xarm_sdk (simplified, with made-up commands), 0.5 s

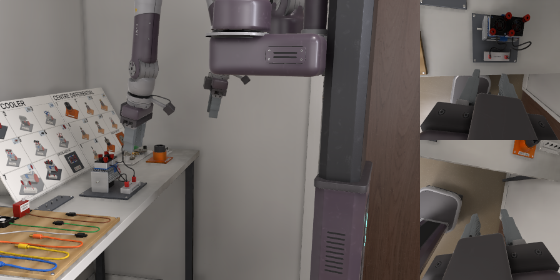R 322 -307 982, 24 -12 -96, 49 -84 22, 43. L 432 12 917, 25 -12 -96, 6 -99 14, 39. Base. Camera -232 1018 1159, 38 -90 -19, -92 -39 1
right.set_servo_cartesian([322.2, -307.1, 982.5, 166.9, -8.4, 31.9])
right.set_gripper_position(386)
left.set_servo_cartesian([431.8, 12.1, 916.6, 171.6, -13.9, 5.2])
left.set_gripper_position(357)
base.move(0.0, 0.0, 0.0)

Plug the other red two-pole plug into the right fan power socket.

right.set_servo_cartesian([321.3, -307.1, 983.2, 166.9, -8.5, 31.9])
left.set_servo_cartesian([431.2, 12.4, 916.1, 171.6, -14.1, 5.3])
base.move(-0.1, -0.1, 0.0)
